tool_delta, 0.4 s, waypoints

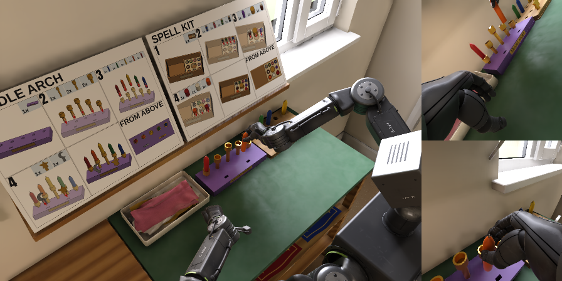R 130 919 907, -62 76 20, 30 0 95, 14, tips 12 27 104, 19 53 105, 5 54 105, -8 35 47, -18 35 42. L 19 1022 607, -4 99 16, 23 17 -96, 38, tips 13 -14 105, 18 -64 105, 3 -64 105, -10 -65 102, -23 -67 92. Base. Camera 1091, 0 72 70, 100 0 0

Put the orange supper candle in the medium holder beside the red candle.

R538447525511500487486t501512496i499494498m500494497r500500500l500500500 L500500500500500500501t500500500i500500500m500500500r500501500l500500500 B500500500
